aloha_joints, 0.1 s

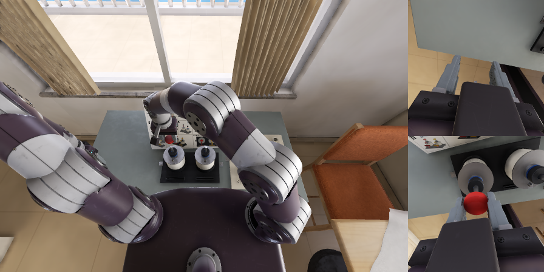R joints -48 33 22 75 -1 50 48, 375 154 251, 0 -1 -100, 0 -100 1, 40. L joints 52 24 19 110 0 27 -51, 274 466 214, -1 -1 -100, 2 -100 1, 54. Torso joints 812. Base. Head 0 58. Camera 11 3 865, 53 0 -85, 0 -100 0
[0.914, 0.417, 0.333, 1.925, 0.004, 0.478, -0.893, 0.57, -0.831, 0.572, 0.388, 1.311, -0.010, 0.878, 0.835, 0.43, 0.812, 0.000, 0.000, 0.000, 0.001, 1.014]

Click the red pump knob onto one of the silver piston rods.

[0.915, 0.418, 0.332, 1.923, 0.005, 0.479, -0.895, 0.57, -0.841, 0.574, 0.406, 1.323, -0.010, 0.847, 0.847, 0.32, 0.812, 0.000, 0.000, 0.000, 0.001, 1.014]
